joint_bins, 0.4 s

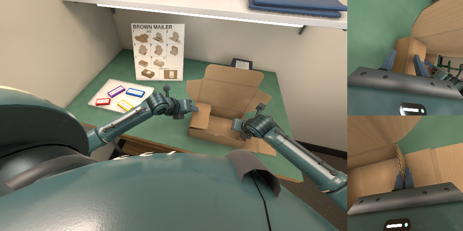R joints 43 29 -69 92 24 -67 55, 530 -111 18, 52 6 -85, 13 -99 1, 3. L joints 11 31 -31 113 29 -56 58, 484 123 78, 62 -40 -67, 11 -80 59, 48. Torso joints 449. Base. Head 24 53. Camera 92 31 569, 55 24 -80, 41 -91 0

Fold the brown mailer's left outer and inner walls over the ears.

128 128 128 128 128 127 128 0 149 107 102 120 78 75 131 101 128 128 128 128 128 128
